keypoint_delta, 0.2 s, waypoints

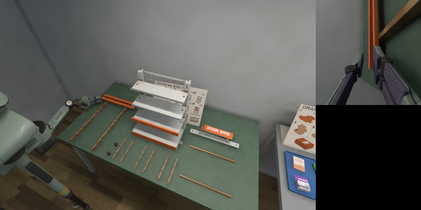R -573 1002 1106, 84 22 49, -11 97 -24, 18. Base. Camera 1796, -2 70 71, 100 2 0

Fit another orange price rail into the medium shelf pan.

R512520507500500500500500500 B500500500
